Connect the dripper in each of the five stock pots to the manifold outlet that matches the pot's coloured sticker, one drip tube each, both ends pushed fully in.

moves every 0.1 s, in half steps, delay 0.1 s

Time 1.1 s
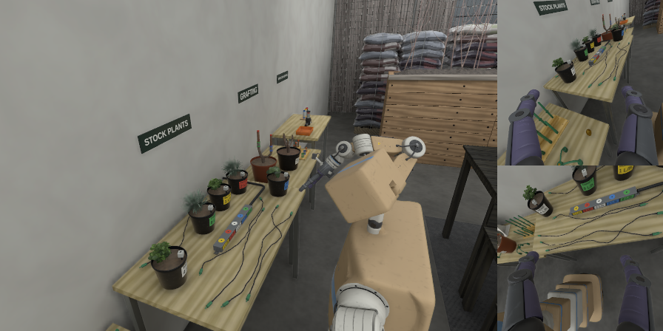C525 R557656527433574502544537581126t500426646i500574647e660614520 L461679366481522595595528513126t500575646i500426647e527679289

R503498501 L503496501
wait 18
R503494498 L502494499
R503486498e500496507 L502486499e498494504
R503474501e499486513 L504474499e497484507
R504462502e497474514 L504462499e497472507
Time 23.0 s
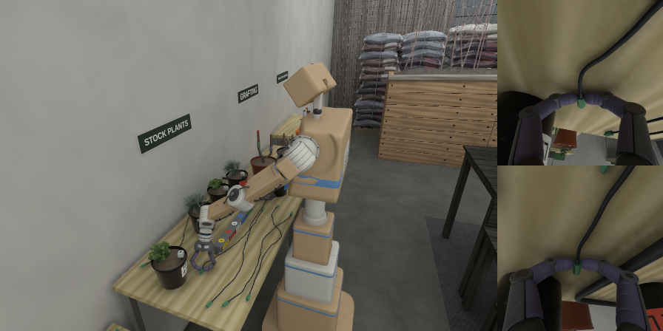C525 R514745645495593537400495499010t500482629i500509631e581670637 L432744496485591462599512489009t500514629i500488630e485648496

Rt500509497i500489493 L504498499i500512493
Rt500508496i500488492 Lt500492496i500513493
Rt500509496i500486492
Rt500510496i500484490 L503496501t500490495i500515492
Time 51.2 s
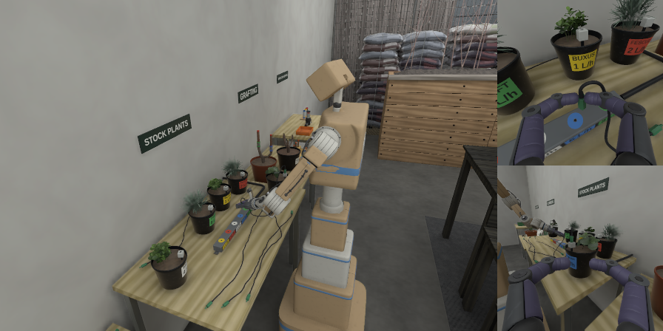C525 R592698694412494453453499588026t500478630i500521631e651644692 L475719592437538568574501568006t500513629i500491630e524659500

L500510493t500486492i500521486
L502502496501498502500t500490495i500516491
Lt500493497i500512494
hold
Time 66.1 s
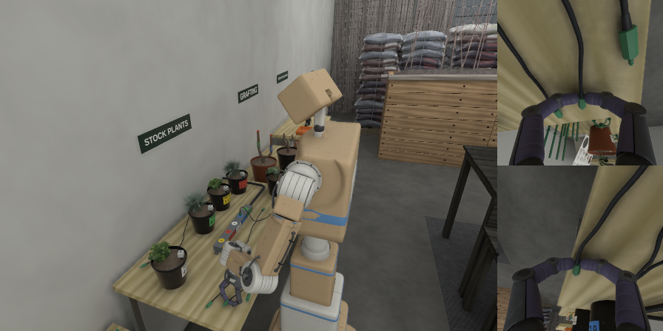C525 R550742600509594532402503519006t500485629i500508630e602666587 L465741452472594481572508431007t500514629i500491630e501667409

R458470454487514523500t500508497i500488493 L470456527528480503500t500493497i500511494
R443482449481520529500t500509496i500485491 L460464531535474503500t500492496i500514492
R428488452477522534500t500508495i500486491 L453466534540472502500i500513493e485488481
R418490456474524536500t500508496i500487492 L451462535543472503500t500493496i500511493e485488477
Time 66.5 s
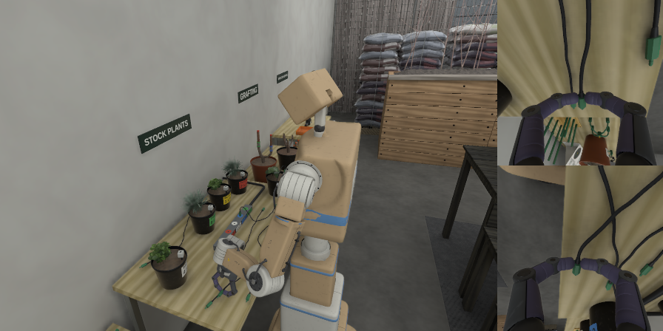C525 R538738589493598519406487532007t500484630i500508630e602670578 L457734459472596499582523448007t500514630i500491631e503667408

R416488464472526538500t500509495i500485490 L451456535545472504500t500492495i500514492
R416486467469526537500t500511494i500483488 L451450535549472501500t500490494i500516490
R416482471469526537500t500512493i500481487e489504495 L450446533549472499500t500489493i500518488
R416480474468526538500t500514492i500479485 L449442531549472499500t500487492i500520486
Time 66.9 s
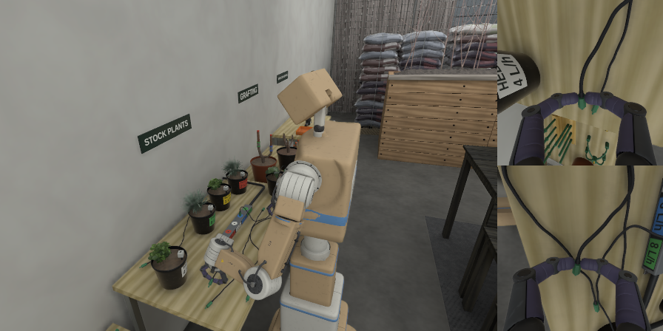C525 R520736582471596503419474553007t500485630i500508630e599671576 L446724467470592525590536476007t500514629i500491631e502666405

R416478478468526538500t500515491i500477483 L450438530549472499500t500488493i500519488
R417478480468526538500 L452438529549474499500t500487492i500520486
R420476481468526538500 L453436526549474499500t500489493i500518488
R421474482467526536500 L453434524551472497500t500487492i500520486
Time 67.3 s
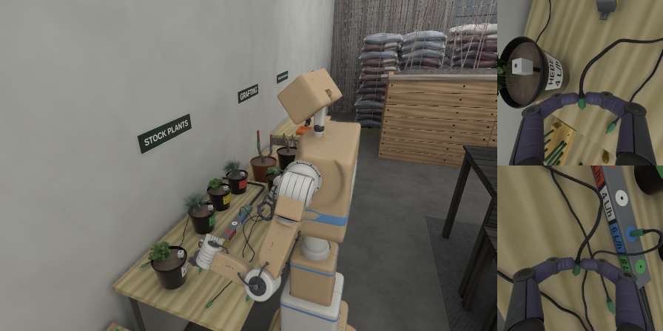C525 R501731577446583490439470574006t500485630i500508630e595673572 L435711474464580549593537507007t500514629i500491631e502666405

R422472484468526535500 L455434523550474496500t500486491i500522484
R422470484468526535500 L458436523548474497500t500485491i500523484
R426470486467526536500 L459440522546476496500
R428470490467526536500 L461444521546478496500t500487492i500521486
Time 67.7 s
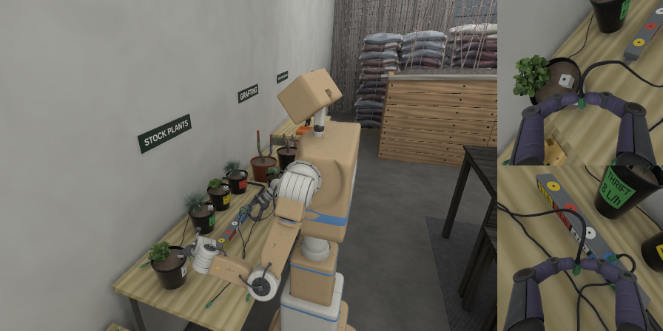C525 R484725574425564484461477589006t500485630i500508630e589674565 L426698479456561566590526536007t500514630i500490631e504668408

R430470496468526535500 L459450522544478495500i500520486
R433472501470528534500 L461458521543478493500t500491495i500515491
R442482507474526529500 L466472520540480495500t500493496i500512493
R458496509479520523500 L473486518531484496500
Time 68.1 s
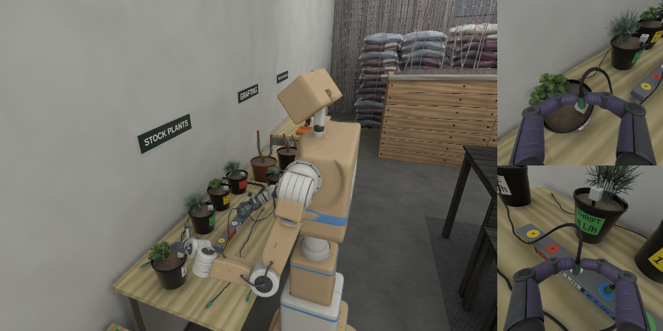C525 R469720574410541489484491598006t500485630i500508630e581675559 L417689484447541574583508555007t500514630i500490631e505670414

R476504507487512513500t500513492i500479484 L486498512518490498500i500513492
R492508503494506506500t500512493i500481486 L496504505509496499500t500493496i500511493
Rt500508496i500486491
R502500499t500506497i500488493 L502500499501500502500
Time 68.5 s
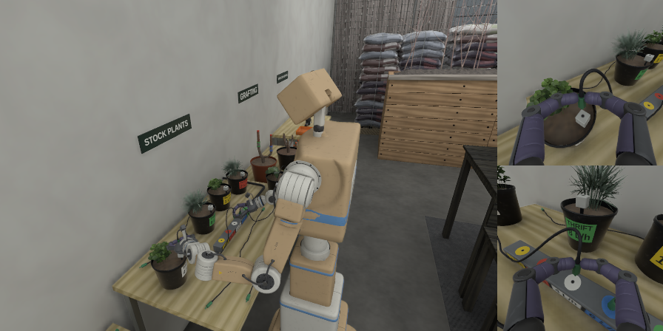C525 R466721575407534492490496599006t500485630i500508630e577675558 L414690485445535575581501559007t500514630i500490631e506671417

hold
Ri500488492 L503498501
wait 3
L504496499
hold
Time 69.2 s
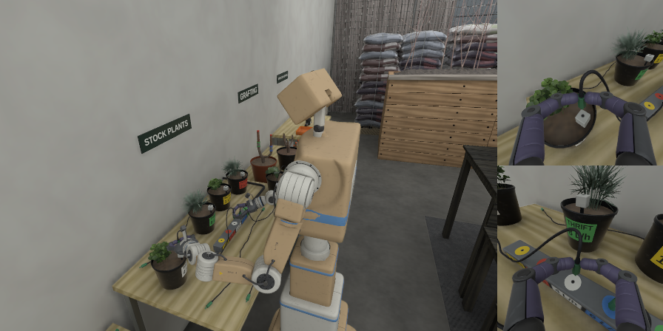C525 R466721575407535492490496599007t500484630i500507630e577675558 L414690485445535575581502559007t500514630i500490631e506671417

hold
R503498501
hold
R503504498501500502500 L503504501
R504516492505500504500 L502520499503500501500
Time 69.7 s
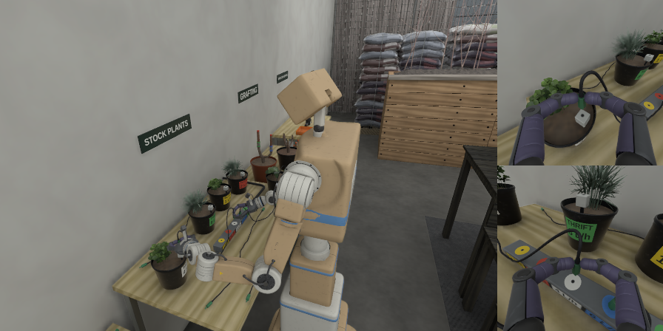C525 R466722575407535492490496599007t500484630i500507630e577675558 L415690485445535575581502559007t500514630i500490631e506671417

R506522491507500503500 L502526499504500499500
R504520495 L502522499
R502514499 L503514501
R502510499 L503510501
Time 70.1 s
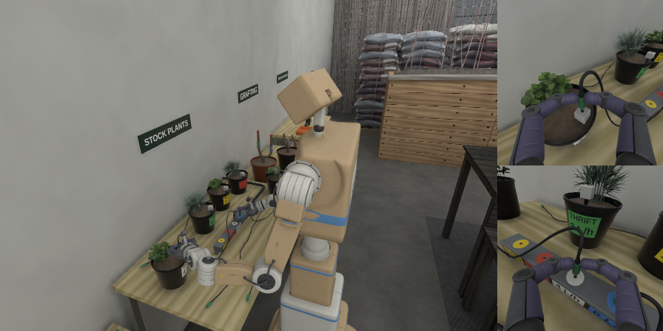C525 R466726574406533493490493599007t500484630i500507630e576675559 L415696485445534576581500559007t500514630i500490631e507671417

R503508501 L503508501
R503508501 L503506501
L503504501
R502502499
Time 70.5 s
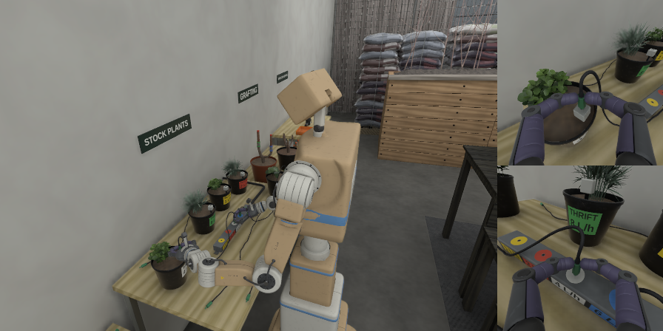C525 R466728574406533493490493599007t500484630i500507630e575674559 L415697485445534576581500559007t500514630i500490631e507671417

Rt500508496i500487491
Rt500509495i500485489 Lt500492495i500514492
Rt500511495i500483488 Lt500490494i500516490
R503504501t500513493i500480485 Lt500488492i500519487
R504510499t500514492i500478483 Lt500487492i500521486
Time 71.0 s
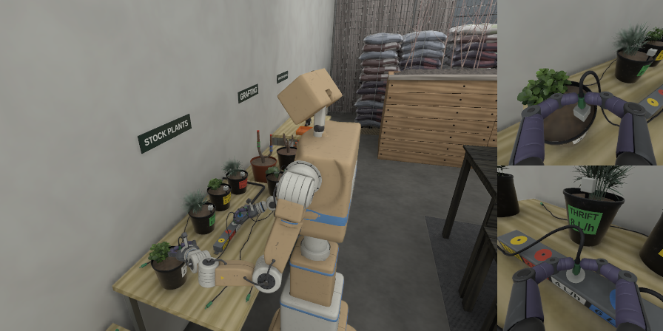C525 R466729574406533493490493599007t500484630i500507630e575674560 L415697485445534576581500559007t500514630i500490631e507671418

R506516501t500515491i500477482 Lt500485491i500523484
R507520500500500500500
R507518500t500515492
Li500523483
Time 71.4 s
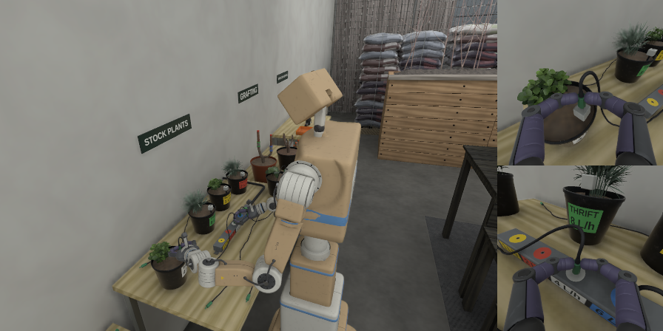C525 R466730574406532493490493599006t500485630i500508630e573674561 L415697485445534576581500559007t500513630i500490631e507671418

hold
hold
R508512502 L503506501
R507512500 L503514501
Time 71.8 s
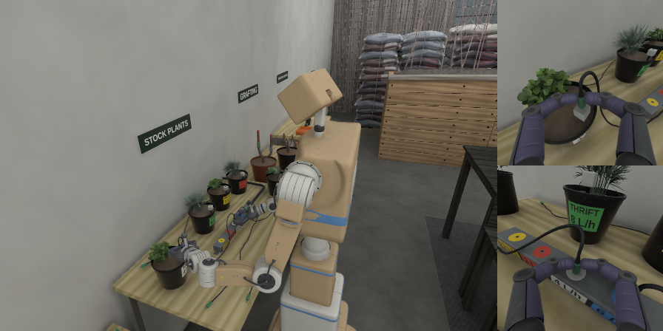C525 R466731574406533493490493599006t500485630i500508630e573674561 L415698485445534576581500559007t500513630i500490631e506671418

R506506501 L503518501
R503498501 L503518501
R501498502 L504516499
R501498502
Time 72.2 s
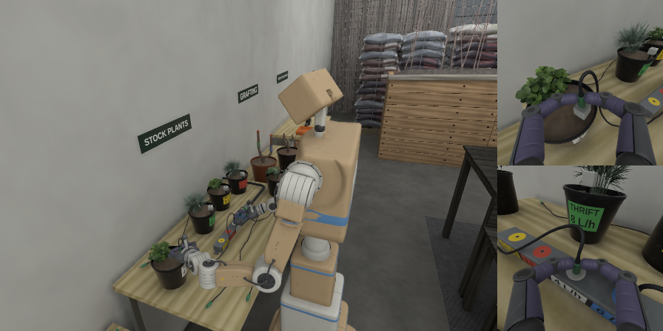C525 R466731574406533493490493599006t500485630i500508630e573674561 L414699485444533576581500559007t500514630i500490631e506671418

hold
R503498501
hold
L504510499
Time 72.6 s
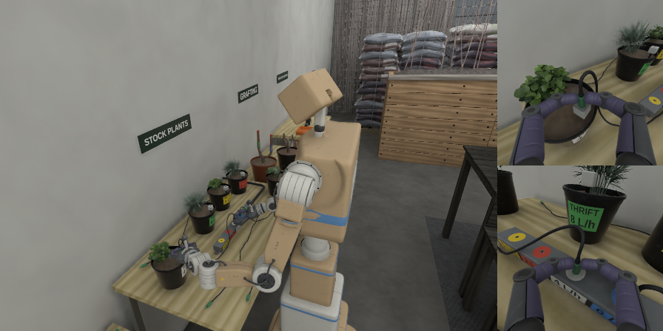C525 R466731574406533493490493599006t500485630i500507630e573674561 L415700485444533576581500559007t500513630i500490631e506671418

L504512499
R503496501 L503504501
L501498502
R502494499 L501496502
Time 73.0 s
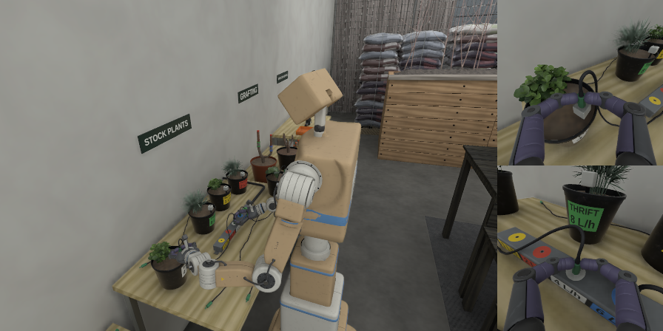C525 R466731574406533493490493599006t500485630i500507630e573674561 L414700485445534576581500559007t500514630i500490631e506671418

Rt500513493i500479484 L503494501
Rt500509495i500483488
R503496501t500507497i500486491
Rt500508496i500485490 Lt500489493i500519488
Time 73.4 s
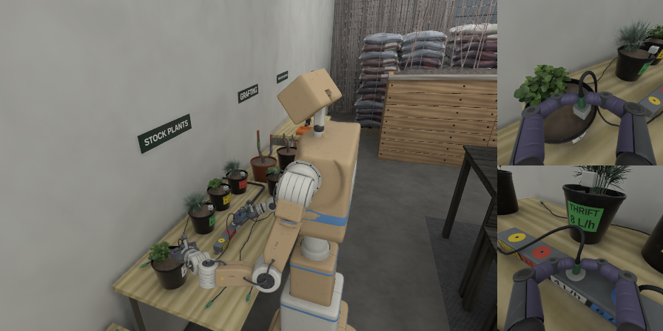C525 R466731574406533493490493599006t500484630i500507630e573674560 L414700485445534576581500559007t500513630i500490631e506671418

Rt500507497i500486491 Lt500492495i500513492
Ri500488492 Lt500493496i500511494
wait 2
R503494501
hold
Rt500508496i500487490
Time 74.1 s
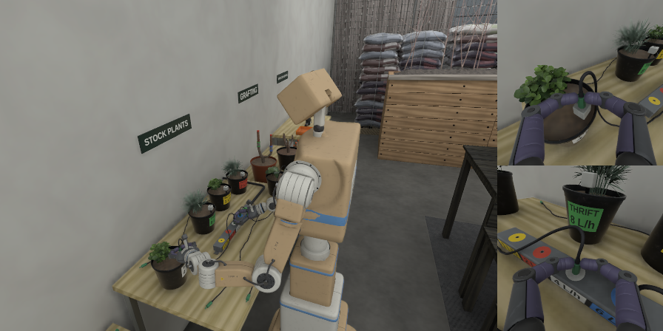C525 R466730574406533493490493599007t500484631i500507630e574674561 L414700485445534576581500559007t500514630i500490631e506671418

Rt500509495i500484489
Rt500511494i500482487
R503500501t500513492i500480484 L502500499
R503506501t500515491i500478482 L502506499
R504508499i500477481 L502508499
R504508499t500513493i500479484 L502508499t500492495i500514492
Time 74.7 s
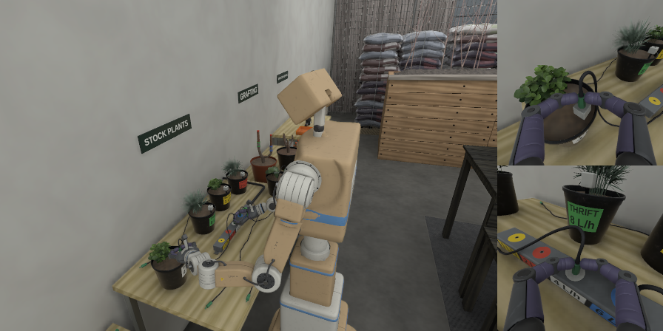C525 R466731574406532493490493599006t500484630i500507630e573674561 L414700485445533576581500559007t500514630i500490631e506671418

R503506501t500515492i500477482 L502506499t500490494i500516490
R503500501 L503500501t500489493i500518488
R503498501 L503498501t500487492i500520487
Lt500486491i500522485
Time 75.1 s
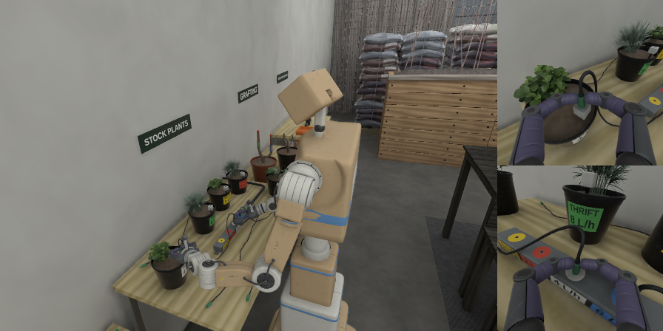C525 R466731574406533493490493599006t500485630i500507630e573674561 L414700485445534576581500559007t500514629i500490631e506671418

Li500523484
Lt500485490
hold
Rt500508496i500487492 Lt500492496i500513493
Rt500499500i500499500 Lt500501500i500501500
R503498501t500498500i500502500 Lt500502500i500498500
Rt500496500i500504500 Lt500504500i500496500
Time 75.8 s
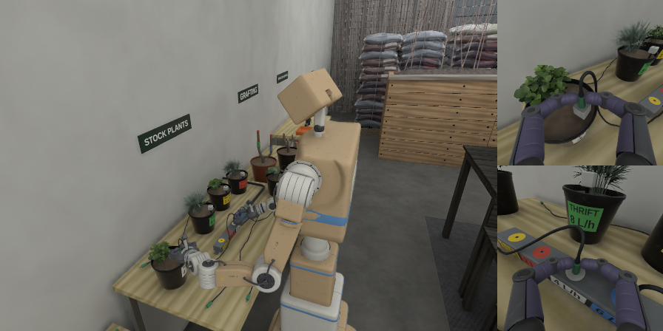C525 R466731574406533493490493599009t500483630i500509631e573674561 L414700485445534576581500559009t500515630i500489631e506671418

Rt500491500i500513500 Lt500509500i500489500
Rt500491500i500513500 Lt500509500i500489499
Rt500498500 Lt500503500i500493499
Rt500503500i500507500
